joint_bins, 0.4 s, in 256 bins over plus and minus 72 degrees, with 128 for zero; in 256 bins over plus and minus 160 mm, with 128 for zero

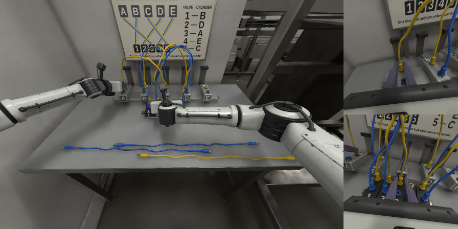R joints 79 10 -96 88 13 -72 91, 661 34 77, 90 8 -42, 9 -100 0, 20. L joints 83 46 -92 78 33 -31 62, 771 288 110, 90 -8 -42, -8 -100 1, 21. Torso joints 308. Base. Head 0 43. Camera 153 0 443, 73 0 -68, 0 -100 0

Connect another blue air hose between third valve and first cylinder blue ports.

130 134 127 154 131 110 132 41 131 139 127 146 128 121 129 41 129 128 128 128 128 128
